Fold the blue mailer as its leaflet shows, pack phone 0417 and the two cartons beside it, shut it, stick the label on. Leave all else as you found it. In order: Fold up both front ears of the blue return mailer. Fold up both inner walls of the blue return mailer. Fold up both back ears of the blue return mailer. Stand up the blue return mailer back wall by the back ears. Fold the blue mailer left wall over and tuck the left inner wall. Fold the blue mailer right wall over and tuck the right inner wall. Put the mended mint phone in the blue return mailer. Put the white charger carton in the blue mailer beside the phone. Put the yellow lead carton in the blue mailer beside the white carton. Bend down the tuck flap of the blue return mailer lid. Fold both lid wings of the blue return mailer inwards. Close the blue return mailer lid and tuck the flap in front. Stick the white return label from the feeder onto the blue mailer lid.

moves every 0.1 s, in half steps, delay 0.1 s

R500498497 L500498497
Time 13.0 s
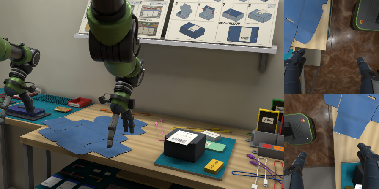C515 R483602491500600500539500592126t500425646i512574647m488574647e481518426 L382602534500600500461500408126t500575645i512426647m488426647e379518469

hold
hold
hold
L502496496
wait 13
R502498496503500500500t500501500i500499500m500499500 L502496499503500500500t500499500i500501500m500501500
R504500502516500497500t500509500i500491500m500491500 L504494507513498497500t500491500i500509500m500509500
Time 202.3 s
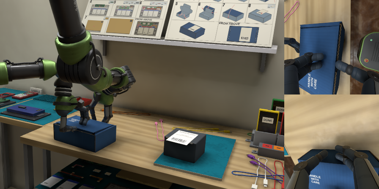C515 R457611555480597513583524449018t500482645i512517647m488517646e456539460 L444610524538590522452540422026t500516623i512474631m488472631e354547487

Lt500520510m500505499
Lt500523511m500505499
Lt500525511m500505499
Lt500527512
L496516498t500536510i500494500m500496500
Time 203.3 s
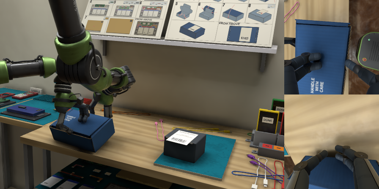C515 R457611554480597513583524449018t500482645i512517647m488517646e456539460 L443607523537591520452538421053t500540631i512469631m488472629e354547487

L499524496t500516501m500495502
L499530496t500514501m500494503
L497532497t500512501m500494503
L499536498t500511501m500494504
L502534499503500497500t500503500
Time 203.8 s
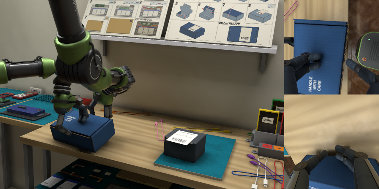C515 R457611555480597513583524449018t500482645i512517647m488517646e456539460 L442610522537591521452538421060t500544633i512468631m488467631e353547487

L502512499t500491497m500501500
L499512496t500489496
Lm500502502
Lt500495498
Lm500504503
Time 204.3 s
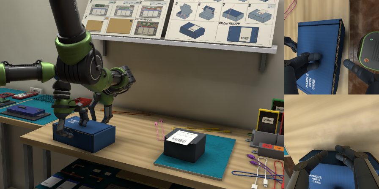C515 R457611555480597513583524449018t500482645i512517647m488517646e456539460 L442612523538590523452540422051t500535630i512468631m488465629e352547487

hold
Lm500505504
hold
Lm500505504
R505494496t500495500i500505500m500504500 L497504497t500495500i500504500m500508503
R525474490t500494500i500506500m500506500 L497478497496500501500t500494500m500507501
R547450482 L499450498493498501500t500496499i500502499m500505500
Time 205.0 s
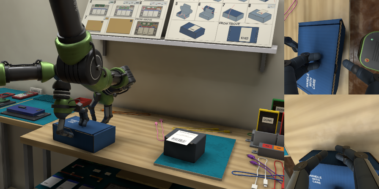C515 R457611555480597513583524449020t500481645i512518647m488518646e456539460 L442611523538589524453541422049t500533629i512468631m488466630e352547486

R564432474 L499436508487486500500t500493497i500505498m500509497
R568424470500502500500 L501436520480474498500t500489495i500509497m500510497
R570422469 L499454534472458497500t500498501i500503501m500502501
R567426471 L500468544465448495500t500499503i500503502m500503502
R548448479 L499478550461440493500t500500502i500500501m500501501
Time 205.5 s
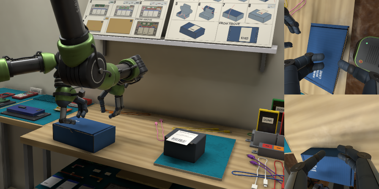C515 R470598550480597513582524449030t500476645i512523647m488523646e459540456 L442601525536591519463532413028t500522626i512477629m488477629e354547487

L501480551459438495500t500494497i500505498m500505498
L501482551459438495500t500498500i500502500m500501500
R499496498 L499482550459438495500t500502502i500501501
L498482551459438495500t500503502
L498482551459438495500t500502501
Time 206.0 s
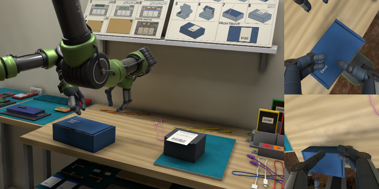C515 R476592548480597513582524448030t500476645i512523647m488523646e460540455 L443597536534594507506505400025t500521628i512479630m488479630e358547492

R499500498 L498482551459438495500
L499482550461438493500
L499484550461438493500
L499482550461438493500
L499482550459438495500
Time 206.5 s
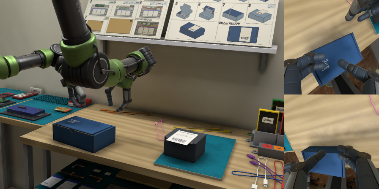C515 R476592548480597513582524448030t500476645i512523647m488523646e460540455 L443594547537593495549475416028t500523629i512478631m488478630e360546496

L498484548461442493500
L498488533473458496500
L498494517
hold
hold
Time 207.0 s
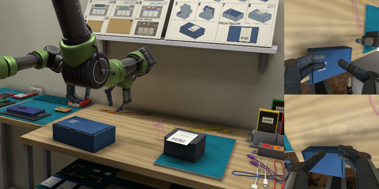C515 R476592548480597513582524448030t500476645i512523647m488523646e460540455 L443591555544589487573457447028t500523629i512478631m488478630e360546498

L499500498500500500500
hold
hold
B496500500
B483500500
B468501500
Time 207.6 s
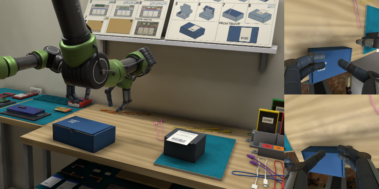C515 R475592547480597513582524448030t500476645i512523647m488523646e460540455 L443591555544589487573457447028t500523629i512478631m488478630e360546498

B457502500
B457502500
B465501500
L503502503 B482500500
hold
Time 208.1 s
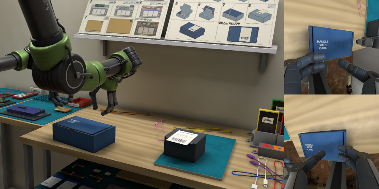C515 R462590529480597514582524449030t500476645i512523647m488523646e448540439 L429590537544589488573457447028t500523629i512478631m488478630e348546482

hold
hold
hold
hold
hold
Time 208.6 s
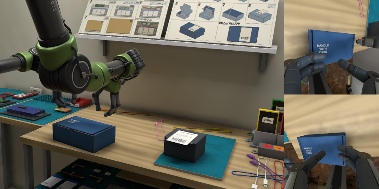C515 R465593533479597512582524448030t500476645i512523647m488523646e449540439 L432592541543589487573457448028t500523629i512478631m488478630e348546482

hold
hold
hold
hold
hold
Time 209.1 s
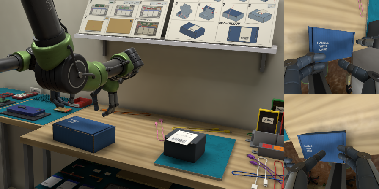C515 R464592531480597513582524448030t500476645i512523647m488523646e448540439 L431591539544589487573457447028t500523629i512478631m488478630e348546482

hold
R545486486514494479500
R596478478527486457500
R636468467536478442500
R642464459535474435500
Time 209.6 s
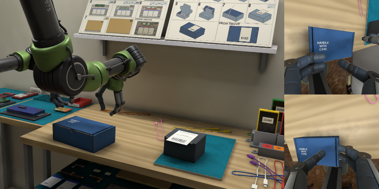C515 R473590530493598521587516454030t500476645i512523647m488523646e448541436 L430591539544589487573457447028t500523629i512478631m488478630e348546482

R637462453531472433500
R629462446527470432500
R620468441521466434500 L499498498
R609474437517464432500
R598484433512460433500
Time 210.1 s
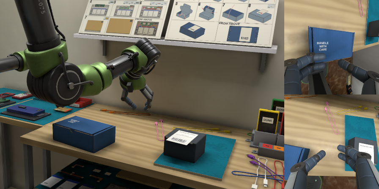C515 R502582520530585543595480475030t500476645i512523647m488523646e447544426 L431591539544589487573457447028t500523629i512478631m488478630e348546482

R588494428507458432500
R577506424501456435500
R566518423496454436500
R552534419492452439500
R541546417487450440500
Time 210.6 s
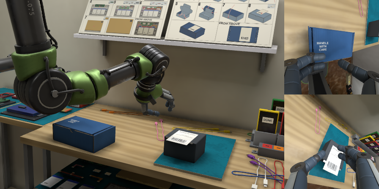C515 R520582505549564559579438502030t500476645i512523647m488523646e442546417 L431591539544589487573457447028t500523629i512478631m488478630e348546482

R531560415483448444500
R522572413478446445500
R511584409474446449500
R502586411473448455500
R496564436479462468500
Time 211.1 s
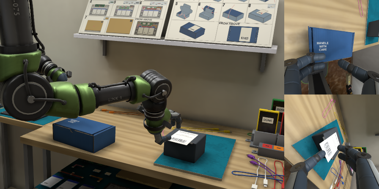C515 R526596487547554570542417536030t500476645i512523647m488523646e435547409 L431591539544589487573457447028t500523629i512478631m488478630e348546482

R496534464
hold
hold
hold
hold
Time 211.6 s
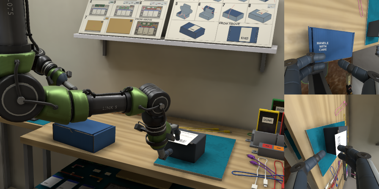C515 R526603481543554572528416546030t500476645i512523647m488523646e431547407 L431591539544589487573457447028t500523629i512478631m488478630e348546482

hold
hold
R497498500
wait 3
R507504515512500493500t500504500i500496500m500496500
R515510531523498487500i500495500
R522512539524498485500t500504500i500495500m500496500
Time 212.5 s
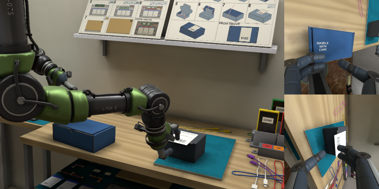C515 R526603482544551574526414544027t500477645i512521647m488522646e431547407 L431591539544589487573457447028t500523629i512478631m488478630e348546482

R522510539520500489500t500501500i500499500m500499500
R518506534512500493500t500507498i500495498m500495499
R517502530t500502500i500498500m500499500
R511498520t500508497i500493498m500494498
Rt500499501i500501501m500500501
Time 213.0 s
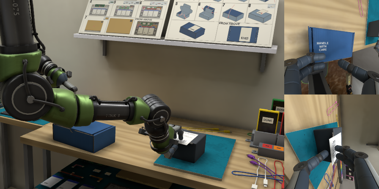C515 R531605490547539579520408534016t500483644i512516646m488517646e435547409 L431591539544589487573457447028t500523629i512478631m488478630e348546482

R500498503t500498501
hold
hold
hold
Rt500504500i500495500m500494500 L515498519
L530498537
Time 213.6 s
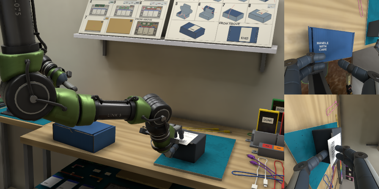C515 R531605491547539579520408534018t500482645i512517647m488517647e436547410 L431591539544589487573457447028t500523629i512478631m488478630e348546482

Rt500504500i500495500m500494500 L543498553
Rt500504501i500495500m500494500 L546498556
Rt500504501i500495500m500494500 L547498557
Rt500505500i500495500m500494500 L543496553502500499500
Rt500506500i500494500m500495500 L530496537
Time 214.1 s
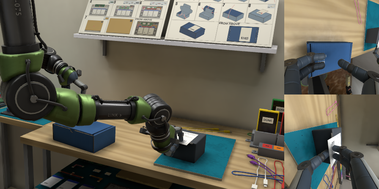C515 R532605491547539579520408534005t500488646i512510647m488509647e436547410 L439591549544589487573457447028t500523629i512478631m488478630e355543493

R497496497t500502499i500499499m500497499
R495484494t500505497i500497498m500495497
R494468489t500509495i500494496m500492496
R489444483502500499500t500510495i500493497m500492496
R487422477503500497500
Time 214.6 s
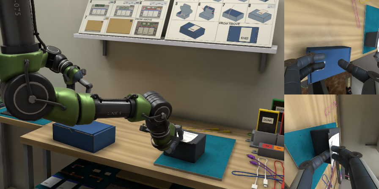C515 R531602491547539579520408534000t500493644i512507646m488506646e435547410 L443591554544589488573457447028t500523629i512478631m488478630e358541498

R487408477506500498500t500507497
R481406487
R453424525500502500500
R425444569494502502500
R395460599493502504500
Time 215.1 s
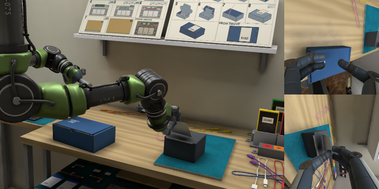C515 R526584490548538579520407532000t500493644i512507646m488506646e429547406 L443591553544589488573457447028t500523629i512478631m488478630e358541498

R382466605493502504500
R372472597494502499500
R368478588496502498500
R362488577499502496500
R358496570502502496500
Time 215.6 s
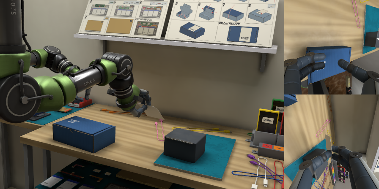C515 R501579511549542576521409537000t500493644i512507646m488506646e428547403 L443591554544589488573457447028t500523629i512478631m488478630e358541498

R355508559505502493500
R351516552508500494500
R348524542512498493500
R343530533516496495500
R340536522517496496500
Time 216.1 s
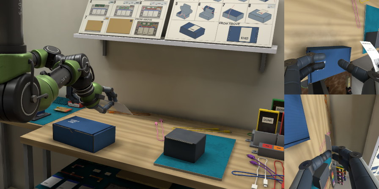C515 R470581523552536577517407532000t500493644i512507646m488506646e430547400 L443591554544589488573457447028t500523629i512478631m488478630e358541498

R347538512519496498500
R390528505514496499500
R442516501
hold
hold
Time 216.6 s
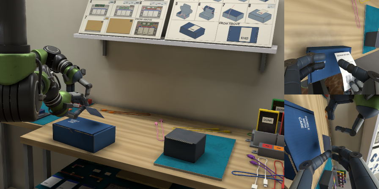C515 R446587526552527581514404523000t500493644i512507646m488506646e433547399 L443591554544589488573457447028t500523629i512478631m488478630e358541498

hold
hold
hold
R499514498497496497500
R499530498496494493500
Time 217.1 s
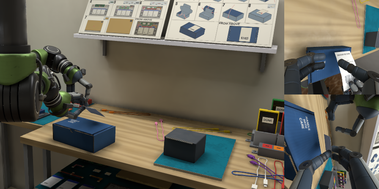C515 R446587526551527581514404523000t500493644i512507646m488506646e433547399 L443591554544589488573457447028t500523629i512478631m488478630e358541498

R499538498496494493500
R499536498497496497500i500493497
R496532495496498501500
R496528493491498505500
R494526489485498510500
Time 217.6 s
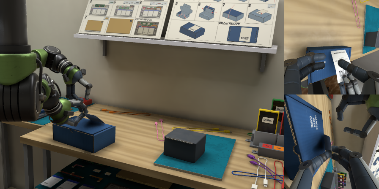C515 R446594526549528582511404526000t500493644i512506646m488506646e432547400 L443591554544589488573457447028t500523629i512478631m488478630e358541498

R493526488477500513500 L502500496
R494528489473500517500 L516504485495500504500
R496526493468500518500 L533512471494500508500
R499518496476500515500 L548516461489500512500
L556520454487500513500
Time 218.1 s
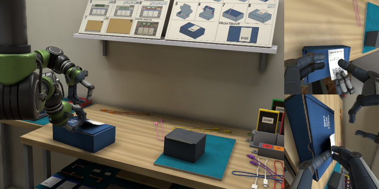C515 R445601524545547576521412543000t500493644i512506646m488506646e432547403 L446592551542590485574457448028t500523629i512478631m488478630e360541498

L559520452486498511500
R499500498 L556522449488498510500
L548524451489498509500
L537526457492500506500
L527530460
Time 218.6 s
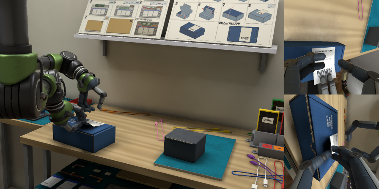C515 R445602524544551574523414546000t500493644i512506646m488506646e432547405 L457597541534591477578459453028t500523629i512478631m488478630e366539499

L518532465498500501500
L512532470
L505532478
L501530486
L499528493
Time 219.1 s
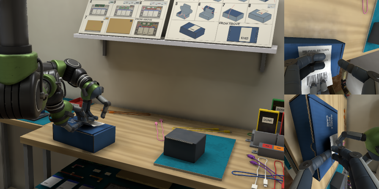C515 R445602524544551574523414546000t500493644i512506646m488506646e432547405 L461604535533591476578459453028t500523629i512478631m488478630e369538498

hold
L499510498
hold
Li500499500
Lm500498502
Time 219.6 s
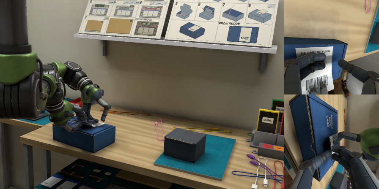C515 R445602524544551574523414546000t500493644i512506646m488506646e432547405 L461606535533592477579460453026t500523629i512479630m488479630e369538498

hold
R500496500494500505500t500503499i500496499m500496499
R503494503483500511500t500501500i500499500m500499500 L497510497i500498501m500497502
R505490506473500517500t500498500i500502500m500502500 L497514497
R505490509465500521500t500497500i500503500m500503500 L497516497i500497501
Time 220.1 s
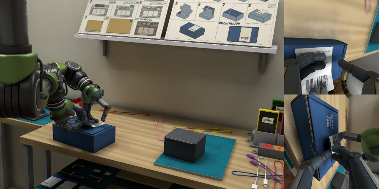C515 R445601524542556571526417550000t500492645i512506646m488506647e431547406 L461606535532592477579460453026t500523629i512479630m488480630e370538498

R506492511464500522500t500496500i500504500m500504500 L497518497m500496502
R506494511462500523500t500492500i500509500m500510500
R506496511462500523500t500488500i500511500m500512500 Li500496502
R506496511462500523500t500487500
R502498506467500519500t500489500 Lm500495502
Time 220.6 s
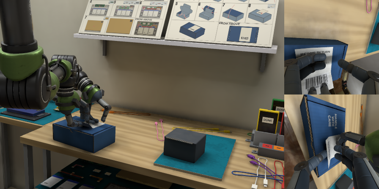C515 R446601525532577555536436568014t500483645i512514646m488514646e432546420 L461607535532592477579461453026t500523629i512480630m488480630e370538498

R496498495477500513500
R490500485488500507500 Li500495502
R487498477493500504500t500498500 Li500495503m500494503
R483498473t500499500
R480496470494500502500 Li500494503
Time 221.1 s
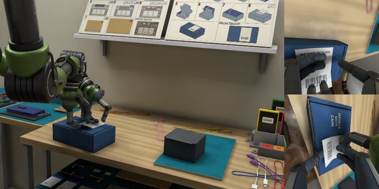C515 R446601525525587543542451576027t500476645i512519646m488520647e433544429 L461607535531592478580462453026t500523629i512480630m488479630e370538498

R483498470t500498500 Li500494503
R484498471495500504500t500498500
R489498480t500502500 Li500494503
R494502489t500504500 L496516498i500494503m500494502
R497502497
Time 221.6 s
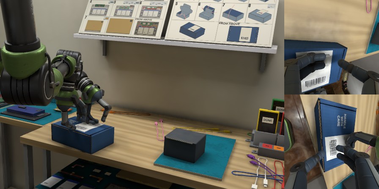C515 R442601520523589540542454578028t500475645i512520646m488520647e432545425 L461607534532592478579461453027t500523629i512479631m488479631e370538498

hold
hold
hold
Li500494502
hold
R501502502
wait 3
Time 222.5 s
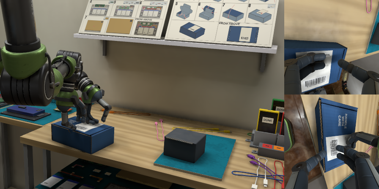C515 R442601520523589540543454578024t500479645i512520646m488520647e432545425 L461607534532592478579461453027t500523629i512479631m488478631e370538498

R488492479t500496500i500505500m500505500 L490516500508504506500
R485484456502502499500t500487500i500513500m500513500 L486516501518506516500
R500476430506502495500 L483514504526506523500i500493502
R528472418512504493500i500509500 L478510502529506526500
R560468409520506489500 L473508496526504525500
R578466405523506487500 L466508487520502525500
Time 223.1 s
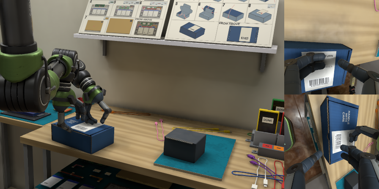C515 R442598511525587542542451576048t500467645i512531646m488532647e432547414 L459608536520597489582477447028t500523629i512477631m488479630e370539496

R588466402524506485500 L463508476515500521500i500497501
R589466404524508485500 L462508472512500518500i500499501
R590466405524508485500 L462508466509500514500
R586468409521508485500 L464506462505500509500i500501501m500497502
R561476435514506489500 L464506459502500506500i500502500
